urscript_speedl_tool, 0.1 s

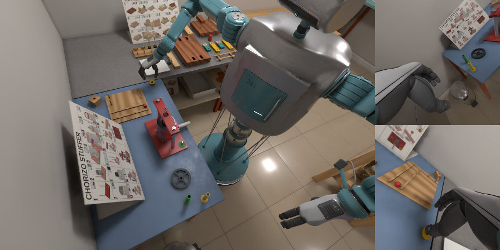R -153 741 826, 0 100 0, -97 0 -24, 51, tips 15 14 125, 21 80 126, 5 80 126. L 365 539 66, 0 100 0, 94 0 35, 52, tips 15 -13 124, 21 -80 125, 4 -80 125. Base. Camera 840, 8 83 55, 99 -10 0

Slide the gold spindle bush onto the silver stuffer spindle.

speedl(in_tool([-0.080, -0.030, 0.066, 0.00, 0.01, 0.23]), a=5) # right
rq_move(118) # right
set_thumb([0.000, 0.000, 0.000]) # right
set_index([0.000, 0.000, 0.000]) # right
set_middle([0.000, 0.000, 0.000]) # right
speedl(in_tool([0.000, 0.000, 0.000, 0.00, 0.00, 0.00]), a=5) # left
rq_move(117) # left
set_thumb([0.000, 0.000, 0.000]) # left
set_index([0.000, 0.000, 0.000]) # left
set_middle([0.000, 0.000, 0.000]) # left
set_base([0.000, 0.000, 0.00])
